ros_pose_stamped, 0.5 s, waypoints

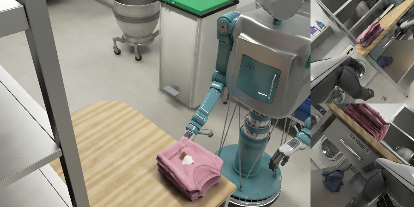R 513 -108 665, 50 10 -86, 85 16 51, 96, tips 15 -12 123, 21 105 124, 4 106 125. L 350 283 818, 25 -5 -97, -95 19 -26, 60, tips 15 -9 124, 21 -84 125, 4 -84 125. Base. Camera 1332 577 1848, -54 -57 -62, -73 68 0
right_pose: {position: {x: 0.5134, y: -0.1081, z: 0.6650}, orientation: {x: 0.615, y: 0.744, z: 0.203, w: 0.165}}
right_gripper: {position: 0.0960}
right_thumb: {thumb_x: 0.0150, thumb_y: -0.0121, thumb_z: 0.1228}
right_index: {index_x: 0.0212, index_y: 0.1053, index_z: 0.1243}
right_middle: {middle_x: 0.0043, middle_y: 0.1062, middle_z: 0.1253}
left_pose: {position: {x: 0.3496, y: 0.2833, z: 0.8176}, orientation: {x: -0.630, y: 0.765, z: -0.101, w: 0.081}}
left_gripper: {position: 0.0600}
left_thumb: {thumb_x: 0.0150, thumb_y: -0.0091, thumb_z: 0.1244}
left_index: {index_x: 0.0210, index_y: -0.0841, index_z: 0.1252}
left_middle: {middle_x: 0.0038, middle_y: -0.0840, middle_z: 0.1251}
base: {forward: 0.0000, left: 0.0000, turn_left: 0.000}

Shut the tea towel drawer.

right_pose: {position: {x: 0.4876, y: -0.1121, z: 0.6672}, orientation: {x: 0.612, y: 0.748, z: 0.200, w: 0.164}}
right_thumb: {thumb_x: 0.0150, thumb_y: -0.0122, thumb_z: 0.1227}
right_index: {index_x: 0.0211, index_y: 0.1054, index_z: 0.1243}
right_middle: {middle_x: 0.0037, middle_y: 0.1122, middle_z: 0.1244}
left_pose: {position: {x: 0.3499, y: 0.2833, z: 0.8174}, orientation: {x: -0.630, y: 0.765, z: -0.101, w: 0.081}}
left_gripper: {position: 0.0602}
left_thumb: {thumb_x: 0.0152, thumb_y: -0.0097, thumb_z: 0.1243}
left_index: {index_x: 0.0210, index_y: -0.0843, index_z: 0.1252}
left_middle: {middle_x: 0.0038, middle_y: -0.0842, middle_z: 0.1251}
base: {forward: 0.0000, left: -0.0001, turn_left: 0.000}
